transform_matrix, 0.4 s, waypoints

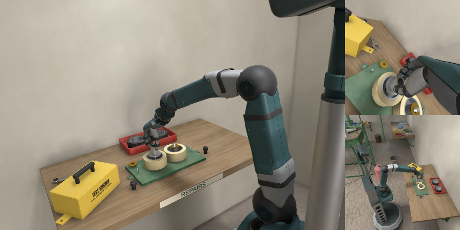R 572 -100 960, 0 0 -100, 98 -22 0, 21, tips 15 27 124, 24 62 125, 6 65 125. Base. Camera -68 630 1434, 55 -76 -34, -82 -56 -7
matrix: 0.218 0.976 -0.001 0.572 0.976 -0.218 -0.002 -0.100 -0.002 -0.001 -1.000 0.960; gripper: 0.021; thumb: 0.015 0.027 0.124; index: 0.024 0.062 0.125; middle: 0.006 0.065 0.125
base: 0.000 0.000 0.000

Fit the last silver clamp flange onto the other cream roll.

matrix: 0.213 0.977 0.002 0.572 0.977 -0.213 0.001 -0.100 0.002 0.002 -1.000 0.954; gripper: 0.007; thumb: 0.016 0.046 0.119; index: 0.022 0.052 0.122; middle: 0.006 0.055 0.121
base: 0.000 0.000 -0.001
